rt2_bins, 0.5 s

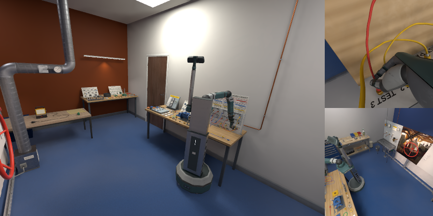R 442 -425 869, 26 -80 -53, 15 58 -80, 0, tips 19 39 124, 18 56 126, 6 44 70. Base. Camera -1795 -440 1711, 82 50 -28, 53 -85 5

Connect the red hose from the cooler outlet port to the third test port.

0 131 127 130 128 128 128 255 128 128 128 128 128 128 128 128 125 128 128 128
